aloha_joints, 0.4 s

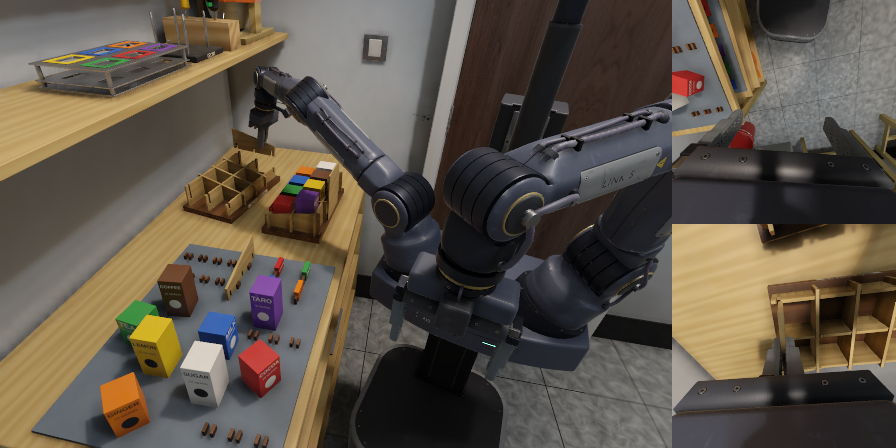R joints 110 44 -30 37 39 79 -41, -203 -781 144, 1 -17 -99, 100 7 0, 5. L joints -41 36 -4 74 -14 83 41, 444 -34 267, 0 0 -100, 0 100 0, 110. Torso joints 498. Base. Camera 777 -37 655, -75 -34 -57, -44 89 5
[-0.713, 0.631, -0.061, 1.290, -0.239, 1.445, 0.717, 1.00, 1.915, 0.764, -0.528, 0.641, 0.686, 1.385, -0.720, 0.04, 0.498, 0.000, 0.000, 0.000]

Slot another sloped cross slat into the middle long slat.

[-0.714, 0.631, -0.061, 1.291, -0.239, 1.444, 0.717, 1.00, 1.937, 0.797, -0.513, 0.614, 0.699, 1.376, -0.748, 0.00, 0.498, 0.000, 0.000, 0.000]
